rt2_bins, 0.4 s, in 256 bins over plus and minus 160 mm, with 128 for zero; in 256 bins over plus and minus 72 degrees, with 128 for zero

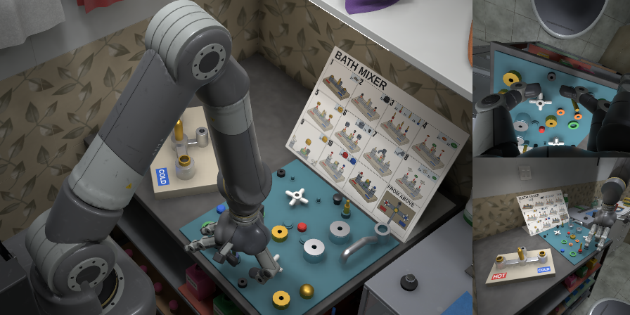R 414 -23 68, 0 0 -100, -23 97 0, 31, tips 0 -30 159, 30 124 157, 0 25 160, -30 124 157. Base. Camera -219 -719 1343, 47 53 -71, 75 -66 0

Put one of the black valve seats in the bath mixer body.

0 128 128 126 128 128 128 206 128 128 128 128 128 127 128 128 128 128 128 127 128 128 128
